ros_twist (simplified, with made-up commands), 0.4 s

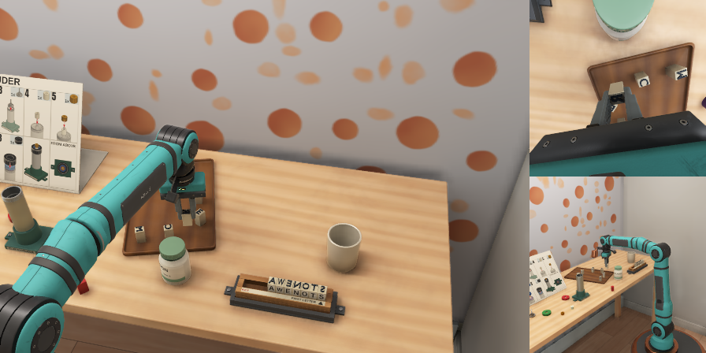R 481 -450 103, 0 0 -100, 36 93 0, 22. Camera -550 -185 1118, 69 -33 -65, -44 -90 -1

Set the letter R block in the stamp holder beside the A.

twist: {linear: {x: -0.244, y: -0.079, z: 0.034}, angular: {x: 0.00, y: -0.02, z: 1.32}}
gripper: {position: 0.000}
